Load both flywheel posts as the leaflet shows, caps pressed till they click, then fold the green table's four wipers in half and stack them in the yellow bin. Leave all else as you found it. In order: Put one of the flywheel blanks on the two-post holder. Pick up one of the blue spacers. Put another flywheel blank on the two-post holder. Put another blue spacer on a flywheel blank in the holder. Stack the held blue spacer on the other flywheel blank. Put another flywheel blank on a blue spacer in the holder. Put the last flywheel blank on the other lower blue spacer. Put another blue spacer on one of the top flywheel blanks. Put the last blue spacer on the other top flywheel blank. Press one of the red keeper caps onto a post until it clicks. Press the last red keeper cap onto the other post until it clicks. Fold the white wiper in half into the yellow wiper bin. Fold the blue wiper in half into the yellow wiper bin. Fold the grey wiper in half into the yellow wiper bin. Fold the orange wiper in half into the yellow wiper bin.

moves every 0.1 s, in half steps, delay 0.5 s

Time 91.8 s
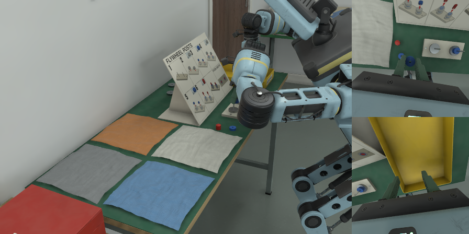C527 R586650688500600500554500584058e650614724 L552648583476596517558500582025e553613500

R522500565502512499500 L502504523
R517500545502510499500
R509500524
hold
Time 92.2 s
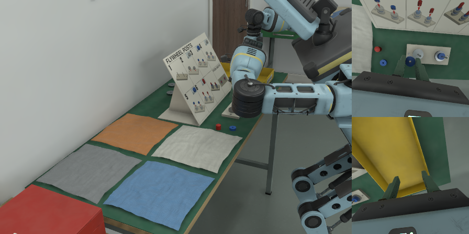C527 R593650707500600500563500577058e664615723 L553651601476596517559501581025e551614518

L500500500
hold
hold
L503508501
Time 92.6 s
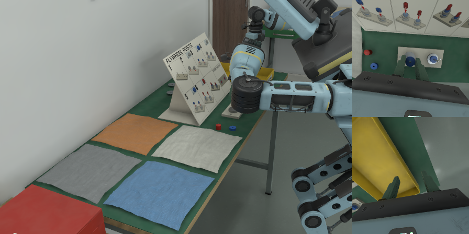C527 R598650721500600500570500571058e671615722 L554653608476595517559501581025e552614524

L503516501
L503520501
L503518501
L503510501
hold
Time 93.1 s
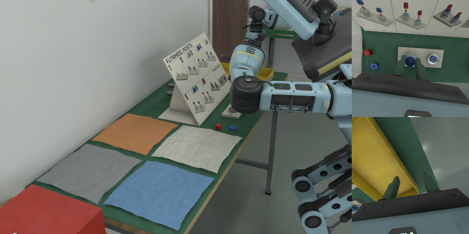C527 R599650722500600500571500571058e671615722 L554653608476595517559500581025e552614524

hold
hold
hold
L500504500
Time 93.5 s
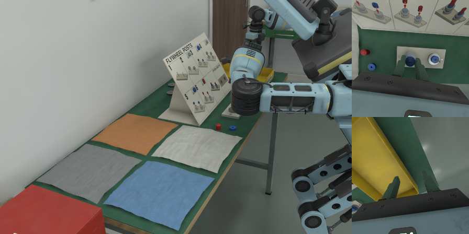C527 R598650722500600500571500571058e671615722 L555656608476595517559500581025e551617524

L500510500
L500512500
L500512500
L500512500
L500510500
L500506500
